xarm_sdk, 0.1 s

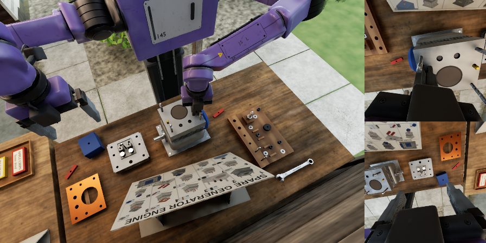R 390 -381 1177, 0 0 -100, 0 -100 0, 94. L 385 -51 979, 0 0 -100, -35 -94 0, 6. Base. Camera 673 -217 1539, -43 16 -89, 43 90 -4
right.set_servo_cartesian([390.1, -380.7, 1177.0, -180.0, 0.1, -0.2])
right.set_gripper_position(850)
left.set_servo_cartesian([384.7, -51.4, 979.3, 179.9, -0.2, -20.3])
left.set_gripper_position(54)
base.move(0.0, 0.0, 0.0)

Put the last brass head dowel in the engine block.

right.set_servo_cartesian([392.5, -388.2, 1169.8, -180.0, 0.1, -0.2])
left.set_servo_cartesian([384.8, -50.7, 980.2, 180.0, -0.2, -20.3])
left.set_gripper_position(153)
